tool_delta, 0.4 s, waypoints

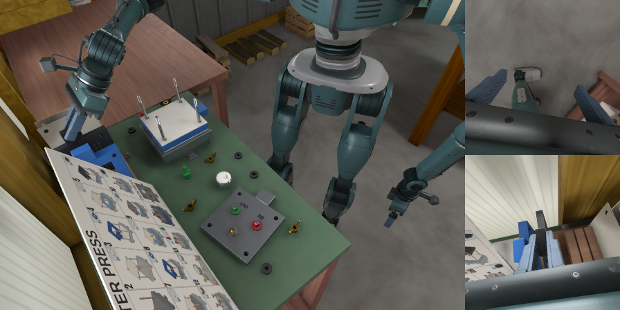R -400 463 490, -57 71 -41, -58 -1 81, 14. L 521 1037 582, 0 100 1, -61 1 -80, 110. Camera 1533, -5 75 65, 100 7 0

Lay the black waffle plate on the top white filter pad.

R517497472500511484486 L500500500
